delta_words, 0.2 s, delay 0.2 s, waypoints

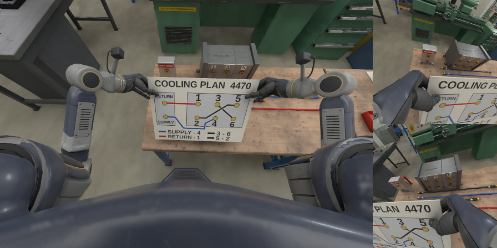R 245 459 329, -75 65 -11, 19 37 91, 0, tips 17 40 124, 24 52 125, 5 52 125, -12 51 122, -27 51 110. L -121 459 342, 75 64 -16, 12 -37 -92, 0, tips 15 -41 123, 17 -53 125, 4 -53 125, -12 -53 122, -27 -51 110. Base. Head 0 66. Camera 1575, 0 91 41, 100 0 0

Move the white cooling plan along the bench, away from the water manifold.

R left 1 up 1 tipright 1 open 1t501527487i496486494m500493496r500494497l500500500 L right 0 tipaway 0t504474487i503516493m501507496r501505498l500500500 B538363495 E500500
